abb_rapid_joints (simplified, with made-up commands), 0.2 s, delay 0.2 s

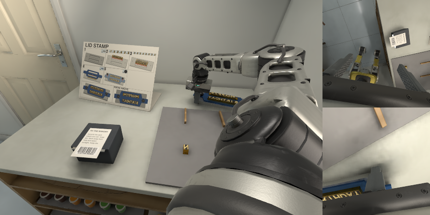R joints 34 95 -51 69 -86 71 54, 305 -684 883, 3 -12 -99, 98 21 0, 0. L joints 150 -12 -130 45 -16 106 -135, 401 -41 1276, 0 0 -100, 0 -100 0, 110. Torso joints 389. Base. Head -55 35. Camera 91 -71 1279, 47 -67 -58, -82 -58 0
T_ROB_R: MoveAbsJ [33.8,94.6,-50.8,68.7,-85.9,71.5,54.0], v10, fine, tool0;
T_ROB_R: g_MoveTo 0.0;
T_ROB_L: MoveAbsJ [150.1,-12.1,-130.2,44.7,-15.9,106.1,-135.4], v10, fine, tool0;
T_ROB_L: g_MoveTo 110.0;
Set_torso [388.7];
Set_base [0.0,0.0,0.0];
Set_head [-54.6,35.2];

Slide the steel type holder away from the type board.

T_ROB_R: MoveAbsJ [36.6,88.2,-46.5,58.9,-93.3,75.5,55.1], v200, fine, tool0;
T_ROB_R: g_MoveTo 0.3;
T_ROB_L: MoveAbsJ [149.9,-12.5,-130.2,44.0,-15.9,106.5,-135.4], v20, fine, tool0;
Set_base [0.0,0.1,0.0];
